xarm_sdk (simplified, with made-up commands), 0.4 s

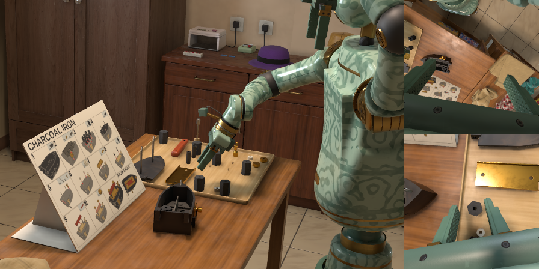R 471 -175 875, 50 1 -87, 2 -100 0, 41. L 243 228 1352, 4 -1 -100, -1 100 -1, 110. Base. Camera 500 1714 1635, -1 -94 -33, -100 -1 6
right.set_servo_cartesian([470.7, -174.7, 874.8, 179.9, -29.8, 1.2])
right.set_gripper_position(313)
left.set_servo_cartesian([242.7, 227.5, 1351.8, -179.7, 2.6, -179.6])
left.set_gripper_position(850)
base.move(0.0, 0.0, 0.0)

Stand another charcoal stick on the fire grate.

right.set_servo_cartesian([471.2, -175.4, 864.8, 179.6, -29.7, 2.5])
left.set_servo_cartesian([242.7, 227.7, 1351.8, -179.7, 2.6, -179.6])
base.move(0.1, 0.0, 0.0)
